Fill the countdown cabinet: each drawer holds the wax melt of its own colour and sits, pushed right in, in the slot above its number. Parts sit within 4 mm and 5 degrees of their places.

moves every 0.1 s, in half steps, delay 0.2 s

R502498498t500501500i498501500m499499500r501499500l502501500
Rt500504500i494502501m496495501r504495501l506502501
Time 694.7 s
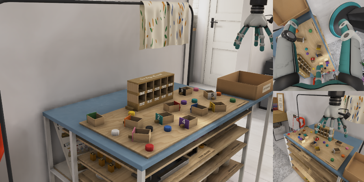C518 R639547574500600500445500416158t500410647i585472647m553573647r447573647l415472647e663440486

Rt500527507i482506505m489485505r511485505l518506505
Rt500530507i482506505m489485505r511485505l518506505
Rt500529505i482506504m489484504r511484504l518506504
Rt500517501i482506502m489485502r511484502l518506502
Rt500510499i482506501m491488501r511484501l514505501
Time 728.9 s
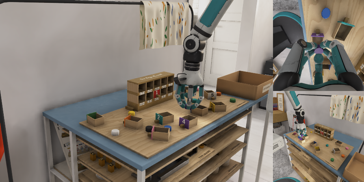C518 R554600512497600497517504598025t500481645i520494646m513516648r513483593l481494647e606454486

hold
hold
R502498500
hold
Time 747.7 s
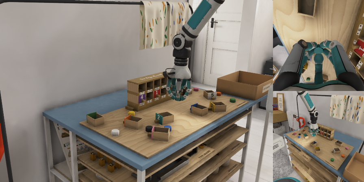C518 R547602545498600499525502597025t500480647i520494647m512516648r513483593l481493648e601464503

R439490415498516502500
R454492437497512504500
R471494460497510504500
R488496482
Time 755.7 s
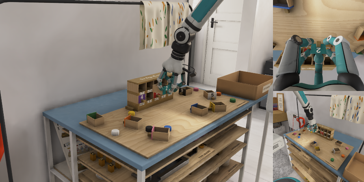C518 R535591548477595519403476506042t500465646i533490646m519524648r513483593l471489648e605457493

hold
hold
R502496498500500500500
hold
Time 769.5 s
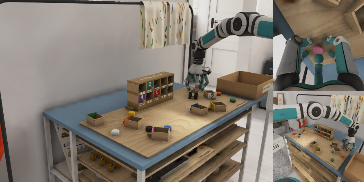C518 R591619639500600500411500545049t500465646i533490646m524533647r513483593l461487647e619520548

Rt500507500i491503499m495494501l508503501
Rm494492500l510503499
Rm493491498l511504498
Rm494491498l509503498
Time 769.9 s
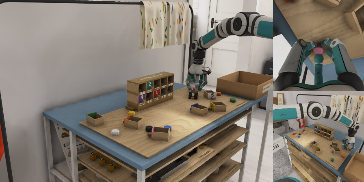C518 R591619639500600500411500545032t500479647i522493647m518525649r513483593l471491649e619520548

hold
Rm497495498l505502499
Rm495493497l507503498
Rm492491495l510504496
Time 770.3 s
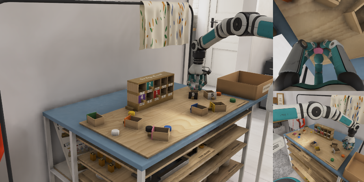C518 R591619639500600500411500545026t500480647i520494647m513518648r513483593l479493648e619520548

Ri499501500m490489494l512504495
Rt500502499i498501500m489489493l513505493
R500494498i498502499m488488491l514506492
R500476498
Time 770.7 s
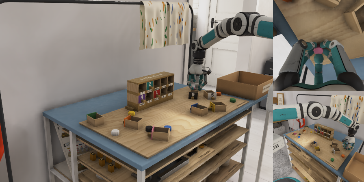C518 R591619639500600500411500545026t500479647i520493647m513516648r513483593l481493648e619520548

R499456494500502498500
R491440477500510498500
R482438455500518500500
R469456427500528500500
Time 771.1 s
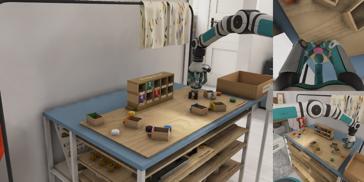C518 R590613638501600500412501547025t500480647i520493647m512516647r513483593l481493648e618512546

R458480406498538500500
R450492392498544500500
R449494386498548500500
R449492384498548500500
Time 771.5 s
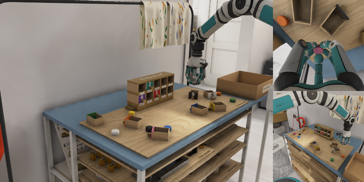C518 R584606624500600500422501563025t500480647i520493647m512516647r513483593l481493648e616496540

R451492384498548500500
R451494386498548500500
R449494386498548502500
R449492386498548502500
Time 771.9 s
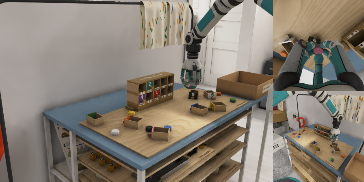C518 R573605599500600499450501586025t500480647i520493647m512516647r513483593l481493648e611480528

R449492386498548502500
R449494386498548500500
R451494386498548500500
R451494386498548502500
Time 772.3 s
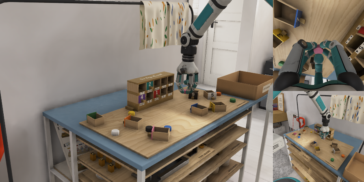C518 R562604575499600499484501599025t500480647i520493647m512516647r513483593l481493648e606470516

R451494386498548502500
R449494386498548502500
R449494386498548502500
R451494386498548502500
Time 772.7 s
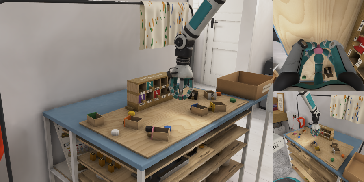C518 R551603550499600498520502598025t500480647i520493647m512516647r513483593l481493648e601464504

R451492388500548502500
R451494388500548502500
R451494388497548504500
R451494388497548504500
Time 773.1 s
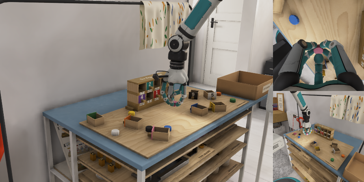C518 R538602521497600500557502582025t500480647i520493647m512516647r513483593l481493648e596460489

R451492388498548502500
R455494397500544502500
R461496412500538502500
R473496434498528502500
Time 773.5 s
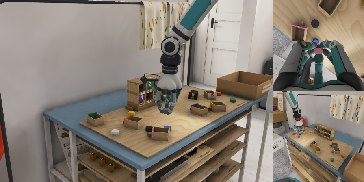C518 R527601497496600500582503557025t500480647i520493647m512516647r513483593l481493648e592460477

R482496455498520502500
R491496479
R499496494
hold
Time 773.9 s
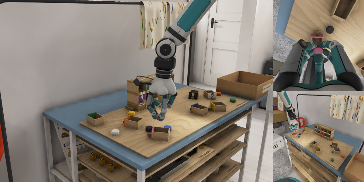C518 R521600484495600501592504540025t500480647i520493647m512516647r513483593l481493648e590461472

hold
R502498500500502500500
hold
R502506500
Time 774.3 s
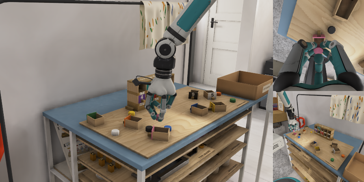C518 R521600483495600501592504540025t500480647i520493647m512516647r513483593l481493648e590461472

R504526501
R506542503500498500500
R504544503
R504534501
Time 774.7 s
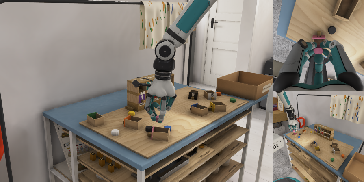C518 R521604483495600501592504539025t500480647i520493647m512516647r513483593l481493648e587463473

hold
R504502501
hold
hold
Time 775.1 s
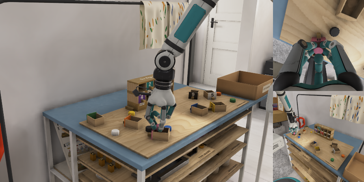C518 R521610484495600501592504540025t500480647i520493647m512516647r513483593l481493648e584466473

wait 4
R504498503t500487498i507498499m505506499l493498499
Rt500490497
Rt500489497i507498499m504506499l493498499
Rt500492501i510497501m505507500l492498500
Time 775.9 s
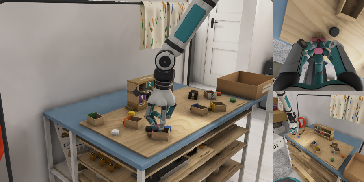C518 R522610484495600501592504540027t500477646i520493646m512517647r513483593l480492647e584466473

Rt500495502m506509500l490497500
Rt500499503i505498501m506509501l490497501
Rm505508500l491498500
Rm503505500
